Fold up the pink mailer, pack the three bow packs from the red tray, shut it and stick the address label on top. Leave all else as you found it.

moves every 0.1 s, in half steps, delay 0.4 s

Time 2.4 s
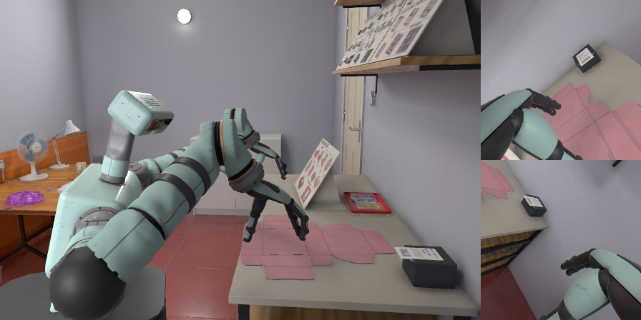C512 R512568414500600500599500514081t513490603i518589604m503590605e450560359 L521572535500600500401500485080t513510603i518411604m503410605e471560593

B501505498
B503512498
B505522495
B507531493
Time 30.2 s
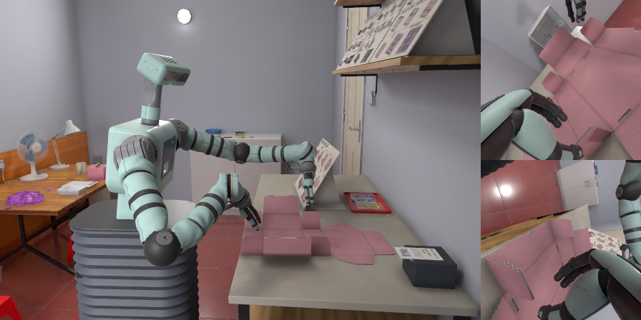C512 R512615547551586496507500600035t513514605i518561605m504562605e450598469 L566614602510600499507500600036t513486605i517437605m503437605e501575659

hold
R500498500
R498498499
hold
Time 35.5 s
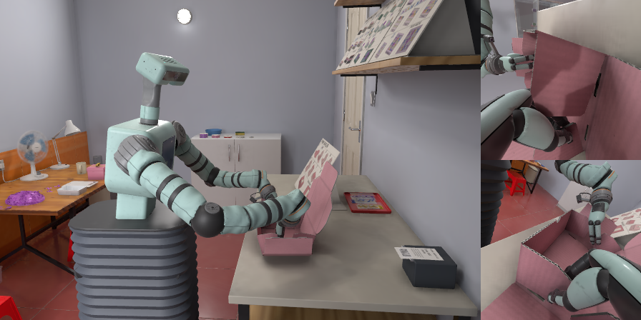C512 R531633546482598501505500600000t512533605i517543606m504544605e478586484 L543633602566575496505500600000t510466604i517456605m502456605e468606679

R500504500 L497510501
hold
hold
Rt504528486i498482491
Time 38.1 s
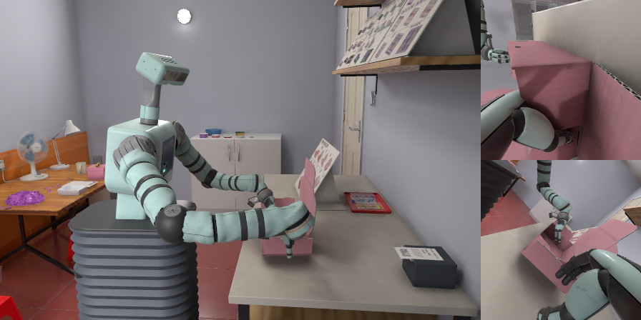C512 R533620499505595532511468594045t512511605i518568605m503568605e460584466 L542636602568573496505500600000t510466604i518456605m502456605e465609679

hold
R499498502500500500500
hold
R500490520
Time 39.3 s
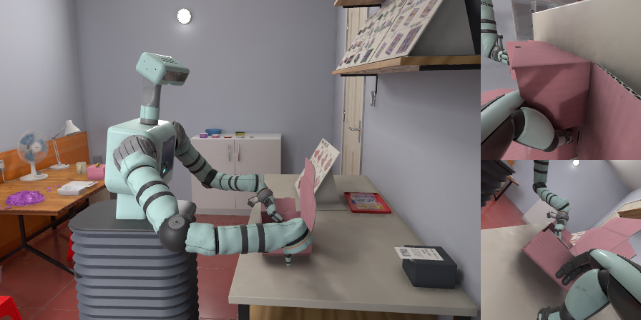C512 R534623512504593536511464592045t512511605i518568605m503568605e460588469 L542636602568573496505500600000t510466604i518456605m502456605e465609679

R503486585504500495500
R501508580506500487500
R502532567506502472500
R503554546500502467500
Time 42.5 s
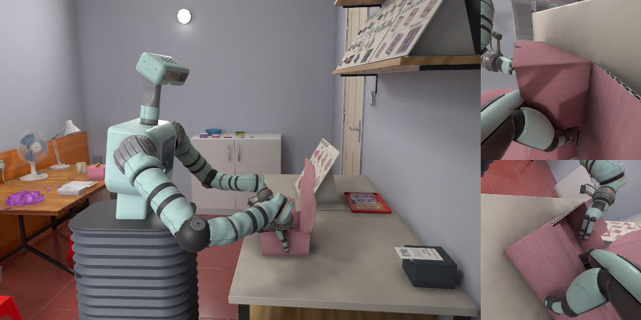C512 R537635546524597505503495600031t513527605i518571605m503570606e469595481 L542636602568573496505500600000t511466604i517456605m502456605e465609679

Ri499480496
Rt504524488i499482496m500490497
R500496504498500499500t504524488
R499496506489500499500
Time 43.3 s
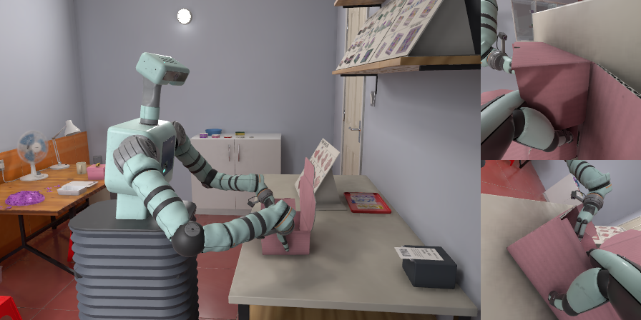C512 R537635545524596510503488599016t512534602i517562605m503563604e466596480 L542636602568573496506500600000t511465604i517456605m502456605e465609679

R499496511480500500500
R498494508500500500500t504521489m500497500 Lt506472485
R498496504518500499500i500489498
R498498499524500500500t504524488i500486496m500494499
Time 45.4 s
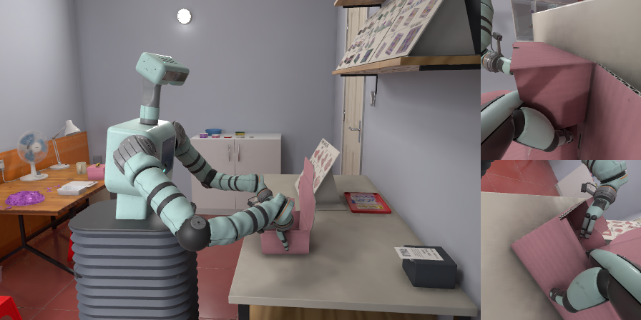C512 R537635545524597498504501600008t513538602i518558605m503558604e470593480 L542636602569573496506500600000t511465604i517455605m502456605e464609679

R498496499527500499500
R500498500527500499500
R499498502524500500500
R498496504513500500500
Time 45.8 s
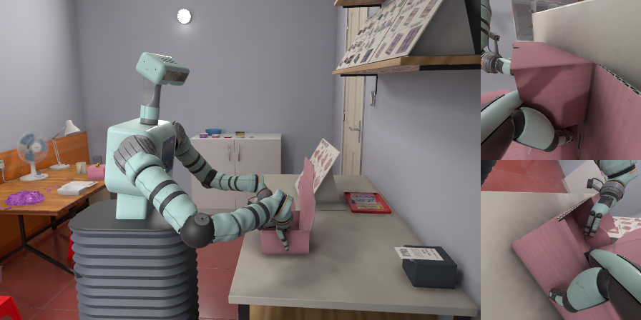C512 R537635545524597498504501600007t513538602i518557604m503557604e469593480 L542636602569573496506500600000t511465604i517455605m502456605e464609679

R498494504505500498500
hold
hold
R500496504504502478500t504519490i499489496
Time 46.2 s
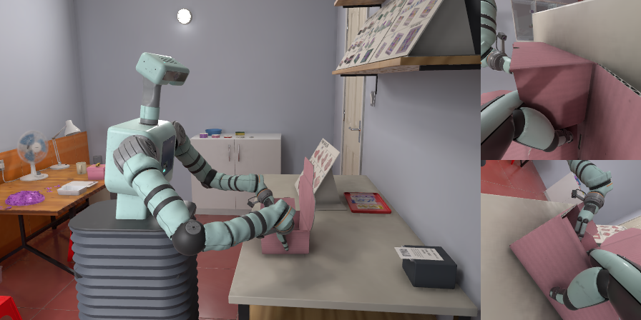C512 R537635545524596514504484599006t513539603i518556604m504557605e465597479 L542636602569573496506500600000t511465604i517455605m502456605e464609679

R500496504503506455500t503515493i499492497m500496498
R498496504500508447500t502512494i499494498m499497498
R498498504500508447500t499510496i500496499m499498499
R501504503501504465500t497510496i500498499m500499499
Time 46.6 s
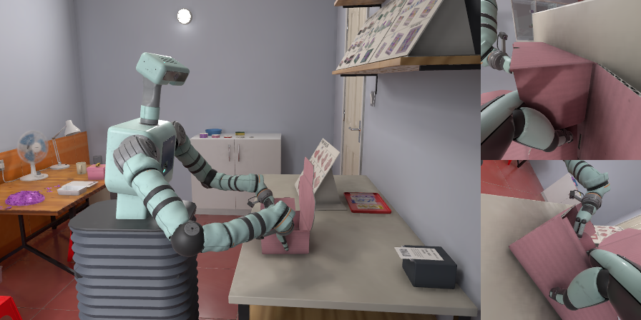C512 R537635545525596514505484599006t513538603i518556604m504557605e465597479 L542636603569573496506500600000t511465604i517455605m502456605e464609679

R499516502499500484500t497509497i500499500
R500520500495500491500t498512495 Lt505472485
R500522500493500492500t498511495m500501500
R500520500494498493500t498510496
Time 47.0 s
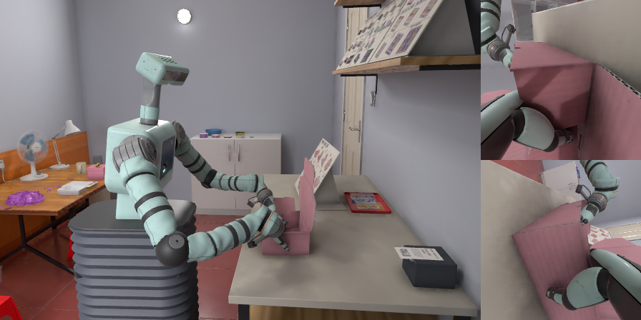C512 R538634545556582512504483598008t517536604i518555604m503557604e454604478 L542636602569573496506500600000t511465604i517455605m502456605e464609679

hold
Rt499509497i500500501
Rt499508497
hold
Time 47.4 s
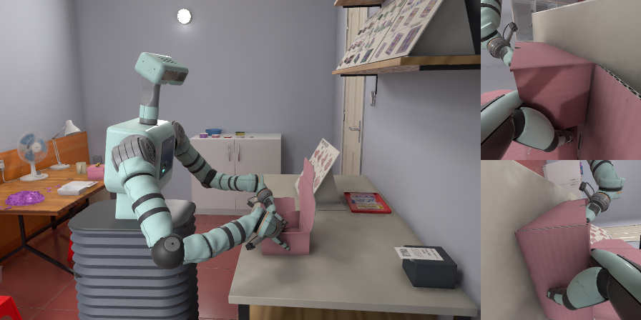C512 R538634545560580509505485599007t515537604i518555604m504557604e453605479 L541636603568573496505500600000t511465604i517455605m502456605e465609679

hold
R499514502500498491500 Lt504479490i500515492m501507496
R499508502502498490500 L500506500t501492497i500505498m501502499
Lt500501500i500499500m500499500
L499504502t500501500i500499500m500499500
L499502502t500502500i500499500m500498500
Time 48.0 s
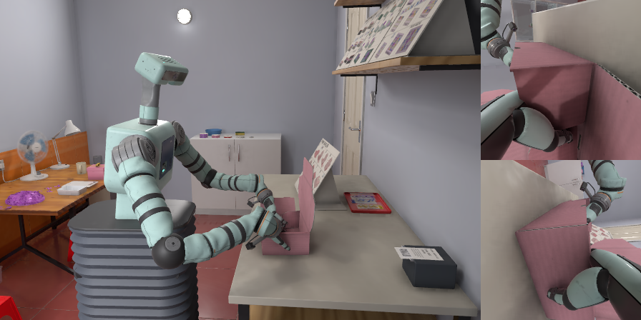C512 R538634545559580509505485599008t515537604i518556605m504558604e453605479 L541636603568573496505500600000t511465604i517455605m502456605e465609679

L499496502499500497500t500502500i500498500m500498500
L500466500498498499500t500505500i500494500m500494500e503498499
L500432500497496505500t501511500i500489500m500489500e519484502
Rt498509497i500498499m500498500 L498420504493498521500t502516500i501485500m501488500e540462514
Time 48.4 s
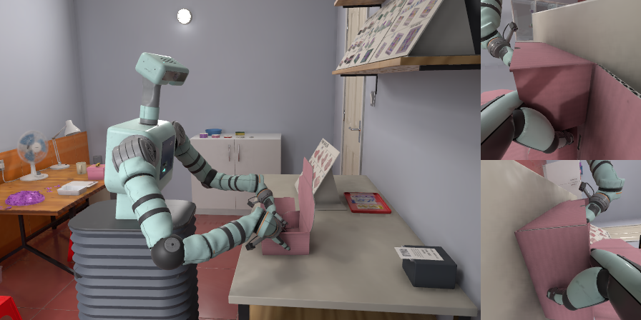C512 R538634545560580510505484599008t515536604i518556605m504558604e453605479 L541636603568573496506500600001t510467604i517453605m502455605e465609679

L495424515489500534500t502517500i501483500m501486500e546444525
Rt499508497 L493432545486498544500i501489500m501487500e533434544
Rm500497500 L489438576487496547500e515428558
L488450602487496547500m500496500e495432564
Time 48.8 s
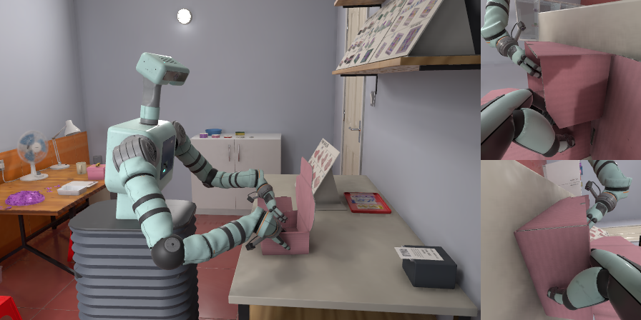C512 R538634546560579510505484599007t515537603i518556605m504558604e452606479 L542629603567575496504501600012t511473604i517448605m502449605e467607680

L491462617485496546500e481440560
L498484624483500541500e479458545
L504506625482504536500e484476526
Re491510509 L508528607480506530500
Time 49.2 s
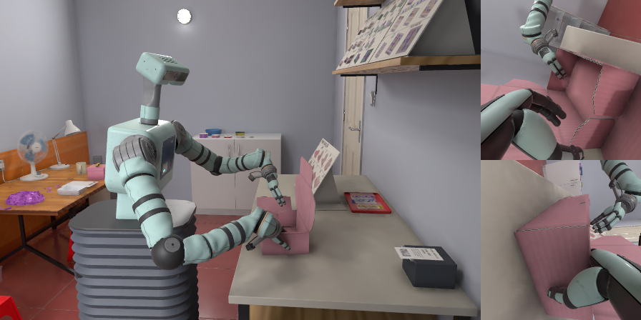C512 R538634546560579510505484599007t515538604i518556605m504558604e452606479 L539615612542590490500511599043t513489604i518432605m503433605e473593689

L507552580479506521500
L502582543482502511500
L500596513483500503500
Rm500497499 L497566501
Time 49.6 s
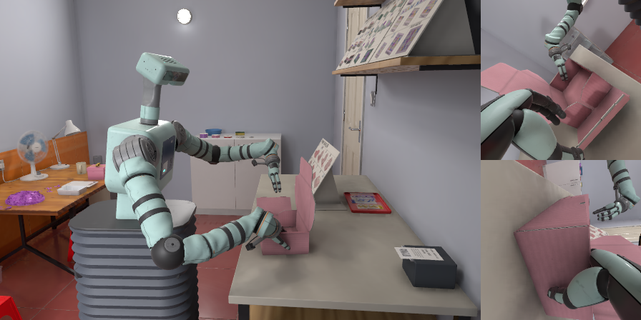C512 R538634546560579510505484599007t515538604i518556605m504558605e452606479 L538611639512597478495522597045t513490604i518432605m503432605e468584699

hold
hold
L499498497500500500500
hold
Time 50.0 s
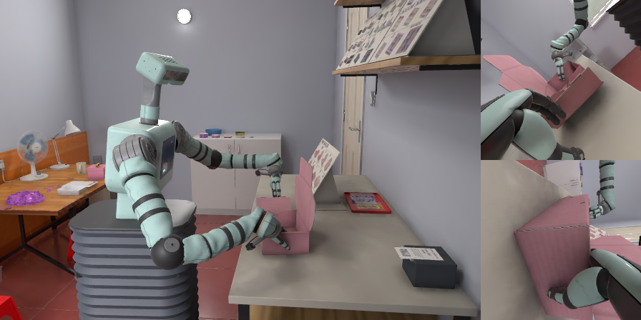C512 R538634546560579510504484599007t515538604i518556605m504558605e452606479 L538627649502593463495537593045t513490604i518432605m503432605e468591695

hold
hold
hold
L501498498
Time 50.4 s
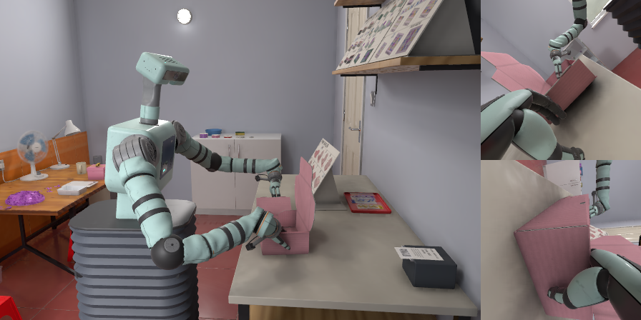C512 R538634546560579510504484599007t515538604i518556605m504558605e452606479 L538630649502593462495538592045t513490604i518432605m503432605e467592694

hold
L501498498
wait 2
L479486475502494501500
L459474450502488501500
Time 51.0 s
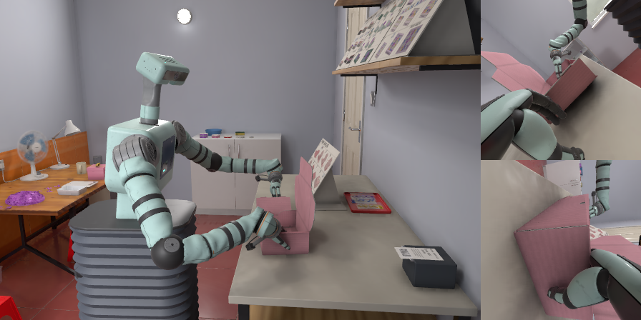C512 R538634546560579510504484599007t515538604i518556605m504558605e452606479 L538630649502593462495538592045t513490604i518432605m503432605e468592694

L468458439503492499500
L490444436
L500442432502500501500
L501446430504500502500
L501454426
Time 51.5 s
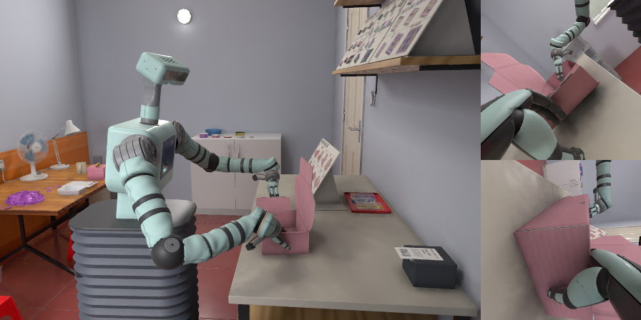C512 R538634546560579510504484599007t515538604i518556605m504558605e452606479 L534628644504593463491537593045t513490604i518432605m503432605e463593697

L502464419
L501478417497500497500m500499500
L501494417495500491500
L501520426494498480500
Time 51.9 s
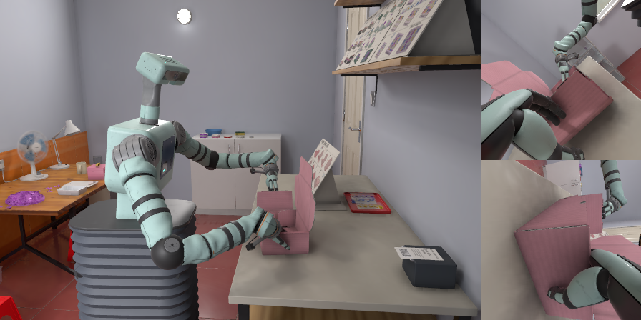C512 R538634546560579511504484599007t515538604i518556605m504558605e452606479 L533616630504594466489534593045t513490604i518432605m503432605e467590697

L503544440497498468500
Rt500508497m500496498 L504564467503498469500
L503576488513498475500
L503576495527500490500
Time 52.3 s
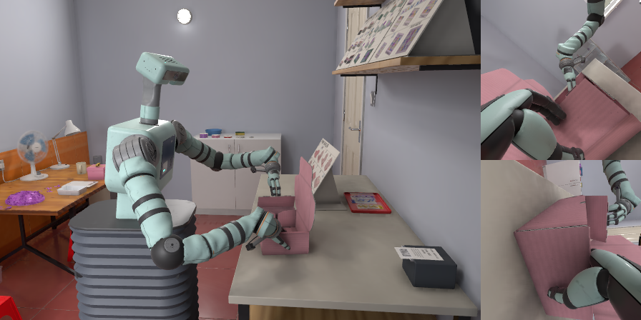C512 R538634546560579511504484599007t515538604i518556605m504558605e452606479 L534612612506594465490535593044t513490604i518433605m503432605e473592690

L503566495536502503500
L503540497526502505500
hold
Li500502500
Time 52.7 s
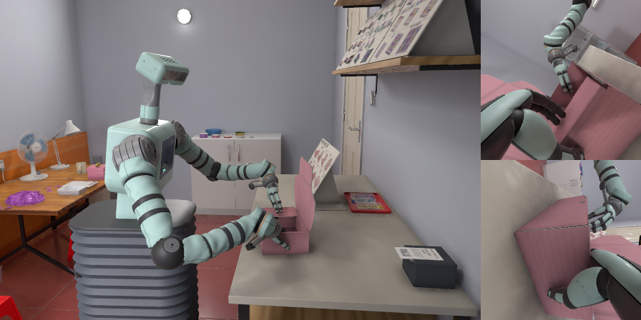C512 R538634546560579510505484599007t515538604i518556605m504558604e452606479 L535627603527592470497532595046t513490604i518431605m503432605e470602682

hold
Lt500497500i500501500
L498498499503500499500t500495500i500501500
L497500501t500495500i500500501
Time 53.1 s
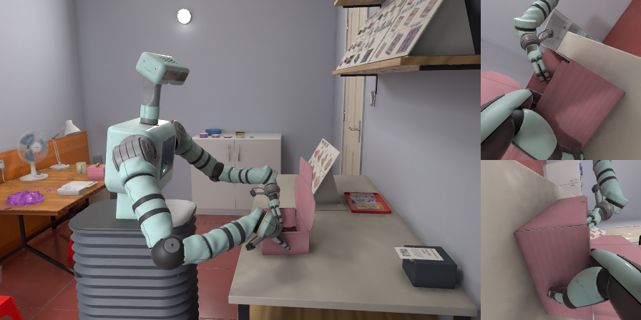C512 R538634546560579510505484599007t515538604i518556605m504558604e452606479 L536635603524596484498517598046t513490604i518430605m503431605e473601681

Lt500496500i500500501
L497500503504500500500t500496500i500501500
L497498501509500500500i500498499
L500498500513500501500t500497500
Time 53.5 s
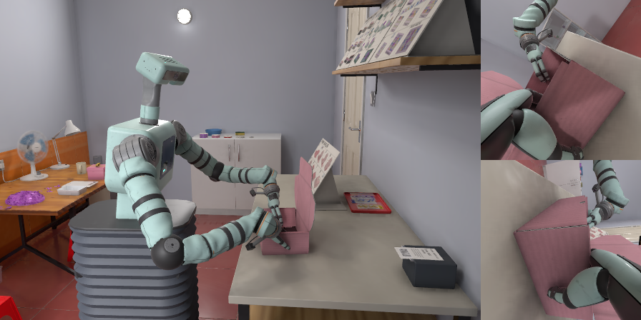C512 R538634546560579510505484599007t515538604i518556605m504558604e452606479 L536635603525596485498517599043t513487604i518430605m503431605e473601681

L500498500515500500500t500497500i500498500
L500498500517500501500t500497500m501500500
L498498499515500500500t500497500
L498498499513500500500t500497500
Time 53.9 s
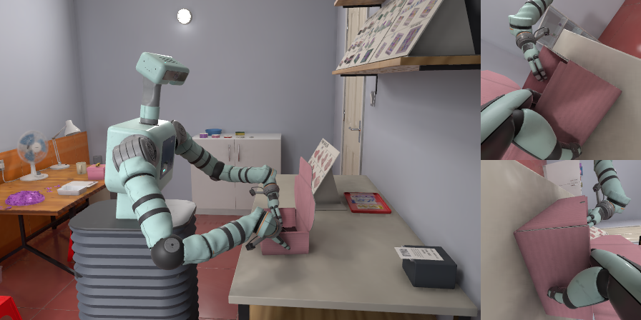C512 R538634546560579510504484599007t515538604i518556605m504558604e452606479 L536635604524596490498511599040t513482604i518428605m503431605e474599681

L498498499514500502500t500497500m499500500
L501498498511500501500
L499500502496500500500t500497500
L498498504480500500500
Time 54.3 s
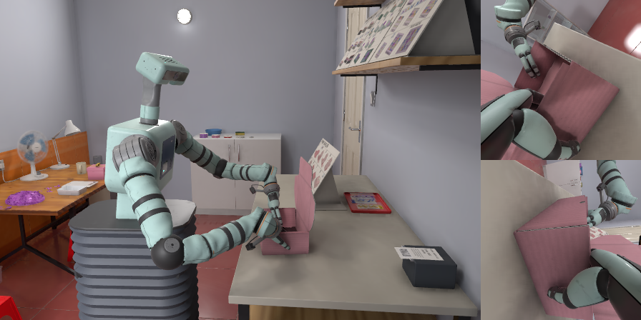C512 R538634546560579510504484599007t515538604i518556605m504558604e452606479 L536635604525597500498500600039t513479604i518427605m504430605e477597680

L499498506472500498500t499497500i500500499m501500500
L499498506472500498500i500499500
L500498504483500499500i500500501
Lt500498500i500501500m500501500
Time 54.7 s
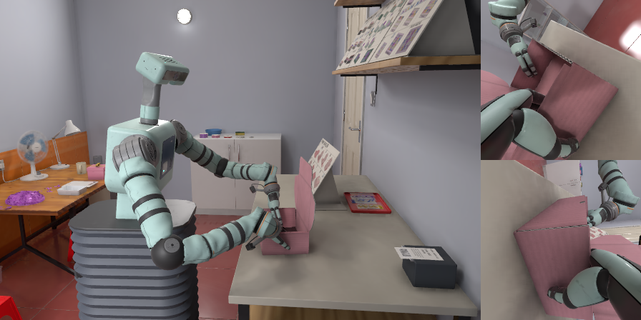C512 R538634546560579510505484599007t515538604i518556605m504558604e452606479 L536635605524597501498499600036t513476604i518426605m503429605e478596680

Lt500498500i500500499m500501500
Lt500498500i500498500m499500500
Lt500501500i500501500
L499498497509498500500t501491497i500510501m500505500
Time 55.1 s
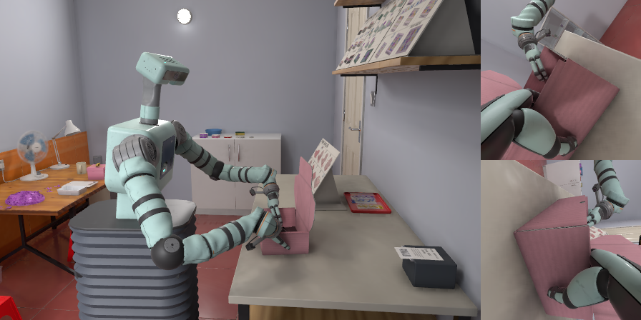C512 R538634546560579510504484599007t515538604i518556605m504558604e452606479 L536635605525596486498515599035t512474604i518425606m504427605e473600682

L500498496520498500500t502480492i500518499m500509499
L500498496523500502500t504473487i499522498m500512498
L499496493525500503500
L500496491526500501500t504474487i499517497m500508499
L498496490520500500500t504474487
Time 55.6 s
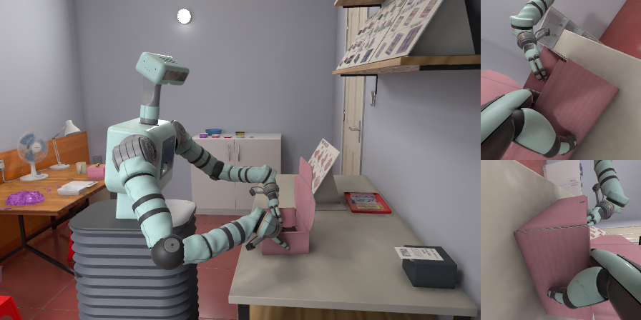C512 R538634546560579510504484599007t515538604i518556605m504558604e452606479 L536635605525596489497512599033t513473604i518426605m503427605e473599682

Rt500508497i499499500 L497494492502500501500i500513497
L497496497485502500500
L498496499476500500500
L498496499472500498500
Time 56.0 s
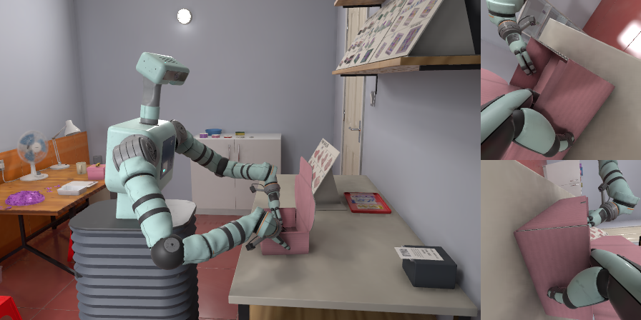C512 R538634546560579510504484599007t515538604i518556604m504558604e452606479 L536635605524597507497493600019t512467603i517436605m503436604e480595680

L498498499472500498500t504477488
L497498497474500499500
L498496495
L498496495494500499500t505478489
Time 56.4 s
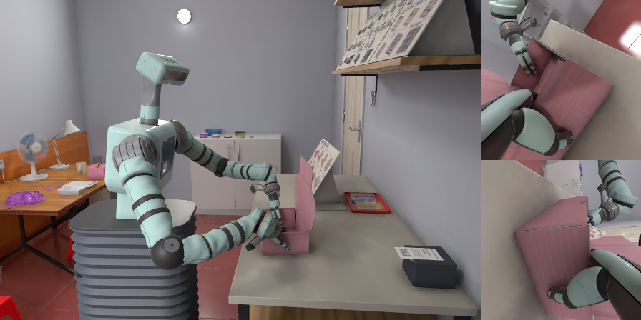C512 R538634546560579511504484599007t515537604i517556605m504558604e452606479 L536635606524597501497500600016t512466602i517437605m503437605e478596681

hold
Lt505479489
L499496493500502500500
L498496490511502501500e513500491
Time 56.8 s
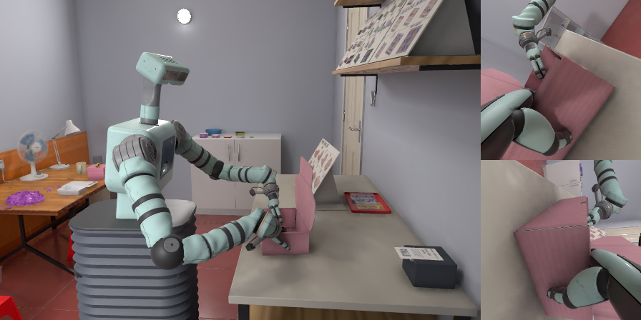C512 R538634546560579511504484599007t515537604i517556605m504557604e452606479 L536635606525596485497516599014t512465602i518438605m503437605e473599683

L497496488519500502500e524492487
L497496488523500502500
Rt498510496i500498499m500499500 L499494488524500500500m500503499
L499494488524500500500
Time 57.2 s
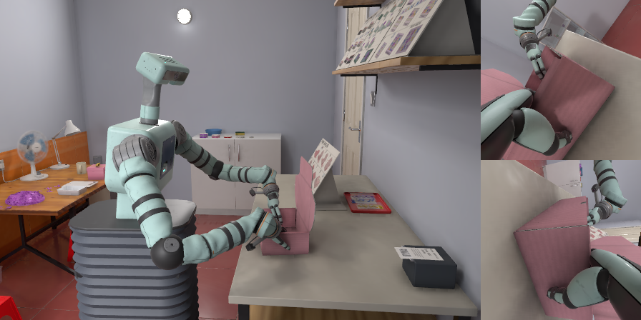C512 R538634545560579511504484599007t515537604i517556605m504557604e452606479 L536635606525596485497516599014t512464602i518438605m503437605e472599683

L499496488522500501500
Rm500498500 L497496492504500500500m500501500
L498496495485500500500
L497496497476502500500t504474487i500513497m500504499
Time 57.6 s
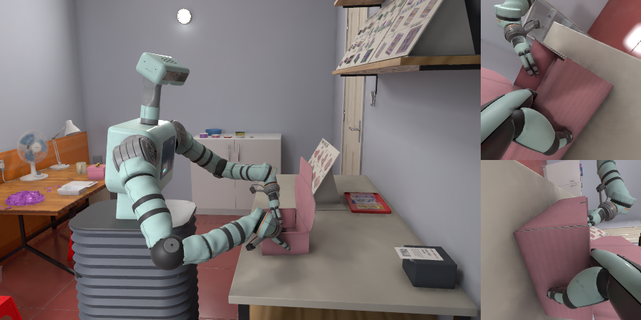C512 R538634545560579511504484599007t515537604i517556605m504557604e452606479 L536635606524597502497499600013t512465602i517439605m503439604e478596681

Rt499509497 L496496498474502499500
L498496499472500498500
L499496497474500499500
Rt500510496i500499500 L498498495485500500500
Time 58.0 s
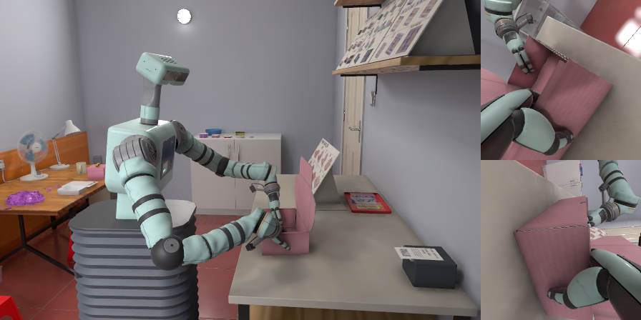C512 R538634545560579511504484599007t515537604i517556604m504558604e452606479 L536635605524597505497495600013t513465603i517440604m503439604e479595680

Li499512496m500504499
L497496492496500500500t505477488
hold
hold
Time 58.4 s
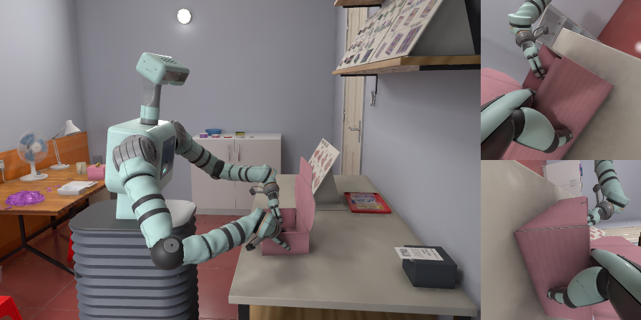C512 R538634545560579511504484599007t515537604i517556604m504557605e452606479 L536635606525596487497514599010t512463603i518441605m503440604e473599683

L499496488511502501500
L500496485522502501500
L499494484523502502500
L499494484523502502500t505475487
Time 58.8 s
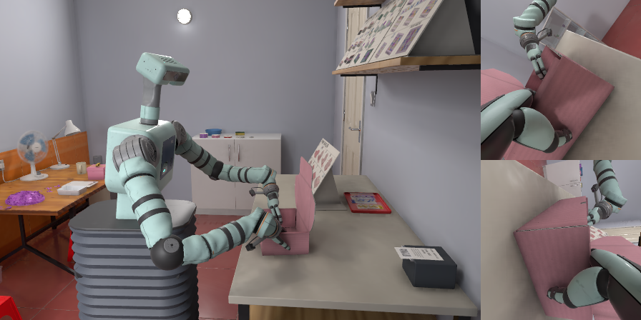C512 R538634545560579511504484599007t515537604i517556604m504557605e452606479 L536635606525596485497517599010t512463603i517441605m503440604e472600683

L499496482524500500500t505474486i500510497
L499496484520500500500
Rt499510496 L499494488502502501500t505473485m501500500
L497494492485502500500
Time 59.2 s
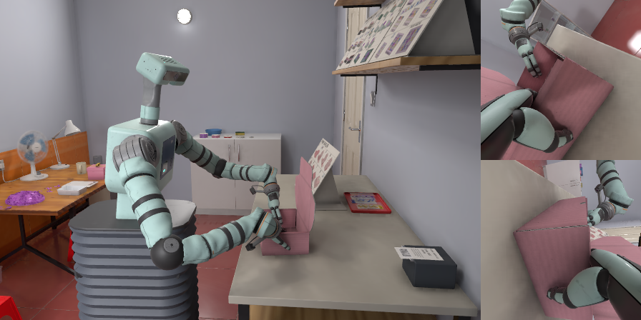C512 R538634545561579510504484599007t515537604i517556604m504557604e452606479 L536635606524597497498503600010t512464603i517442604m503441604e477597682

L496496494476500500500
L498496495471500500500
L498496495471500500500
L498496495474500499500
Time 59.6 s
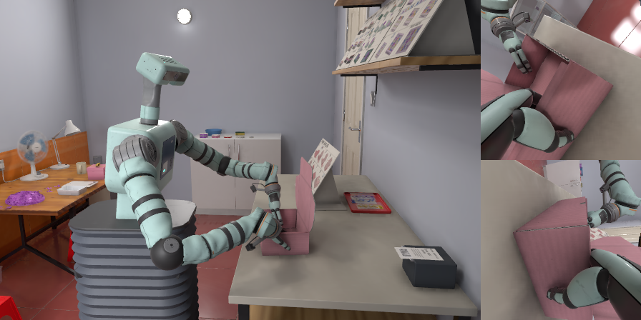C512 R538634545561579511504484599007t515536604i517555604m504557604e452606479 L536635605524597507498493600010t513465604i518444604m503443603e480595680

Ri500499500 L499496493483500499500m499501500
hold
hold
L497494492504502500500m500502499
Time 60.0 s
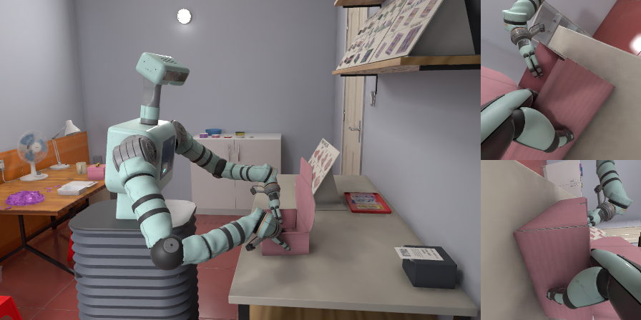C512 R538634545561579511504484599007t515536604i517555604m504557604e452606479 L536635605524597491498510600009t513465603i518444604m504442604e475598682

L496496494511502501500
L496496494514500502500
L498496495513500501500t505476487
L497494497500502500500t505477487
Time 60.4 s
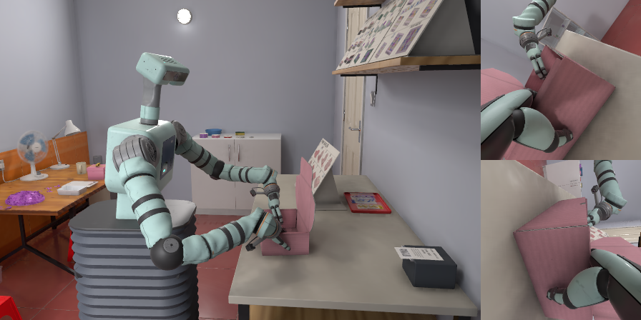C512 R538634545561579511504484599007t515536604i517555604m504557604e452606479 L537635605525596485497516599009t512464603i518444604m503442604e473599683

L498494499489500499500
L498496499485500500500i499510497
L498496499485500500500t504476487i499512496m500504499
L498496499489500499500
